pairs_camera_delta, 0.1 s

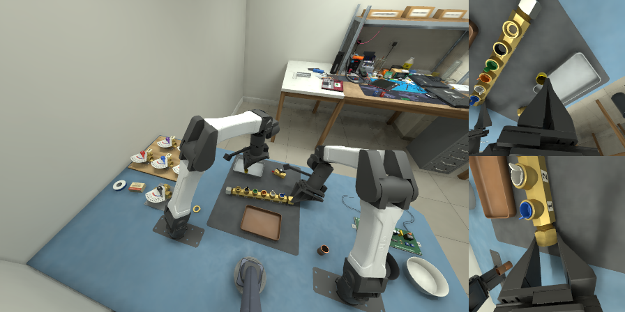R 253 185 683, -40 87 31, 16 -26 95, 31. L 50 52 716, 1 69 73, -30 -69 66, 0. Camera 645, 0 -70 -72

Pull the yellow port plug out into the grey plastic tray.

R: position x=+0 y=+0 z=+0 rotation rx=+0.0 ry=-0.1 rz=+0.1 grip=-10 | L: position x=+15 y=-15 z=+32 rotation rx=+0.4 ry=+4.4 rz=+3.7
